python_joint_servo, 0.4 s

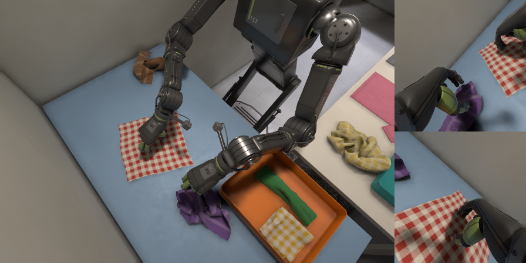R joints 53 5 -62 65 18 -66 52, 613 4 42, 3 0 -100, 100 6 3, 48, tips 15 15 124, 24 78 125, 6 78 125, -10 40 66, -21 39 60. L joints 34 22 -14 90 31 -77 -1, 594 231 117, 6 -1 -100, -96 28 -6, 47, tips 15 -16 124, 24 -78 125, 6 -78 125, -10 -40 66, -21 -39 59. Torso joints 441. Base. Camera 745 349 830, -34 -32 -88, -76 65 5
right.servo_j([0.928, 0.094, -1.083, 1.137, 0.311, -1.158, 0.905])
right.gripper.move(0.048)
right.move_thumb(0.015, 0.015, 0.124)
right.move_index(0.024, 0.078, 0.125)
right.move_middle(0.006, 0.078, 0.125)
right.move_ring(-0.010, 0.040, 0.066)
right.move_little(-0.021, 0.039, 0.060)
left.servo_j([0.601, 0.391, -0.252, 1.564, 0.541, -1.345, -0.026])
left.gripper.move(0.047)
left.move_thumb(0.015, -0.016, 0.124)
left.move_index(0.024, -0.078, 0.125)
left.move_middle(0.006, -0.078, 0.125)
left.move_ring(-0.010, -0.040, 0.066)
left.move_little(-0.021, -0.039, 0.059)
torso.move(0.441)
base.move(0.000, 0.000, 0.000)

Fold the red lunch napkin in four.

right.servo_j([0.867, 0.219, -1.042, 1.322, 0.276, -1.278, 0.990])
right.move_index(0.024, 0.079, 0.125)
right.move_middle(0.006, 0.079, 0.125)
right.move_little(-0.021, 0.039, 0.059)
left.servo_j([0.690, 0.272, -0.354, 1.361, 0.538, -1.256, -0.114])
left.move_ring(-0.010, -0.041, 0.066)
